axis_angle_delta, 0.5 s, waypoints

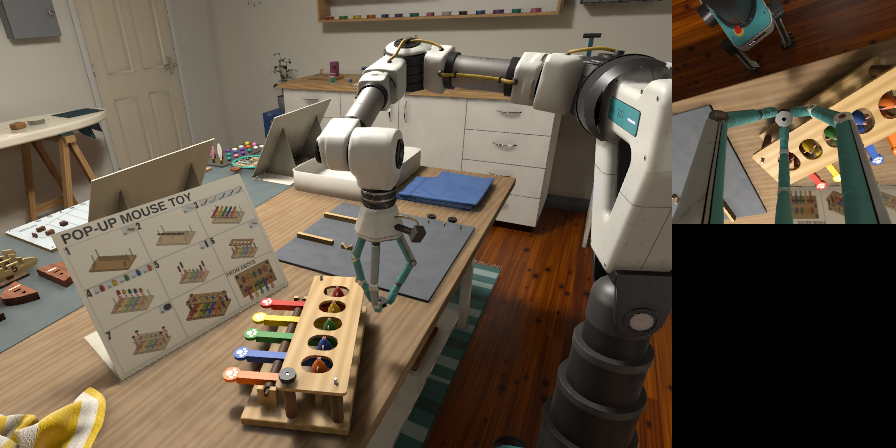R 410 11 116, -1 -1 -100, 88 47 -1, 22, tips 0 -18 198, 14 8 199, -15 9 198. Base. Camera 313 690 612, 23 -87 -44, -97 -23 -4

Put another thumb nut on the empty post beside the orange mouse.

position: 3.0 15.9 1.6; rotation: 0.03 0.00 1.00 26.7; gripper: 0.8; thumb: 0.0 0.7 -0.2; index: -1.1 -0.7 -0.4; middle: 1.1 -0.7 -0.4
base: 0.0 0.1 0.0
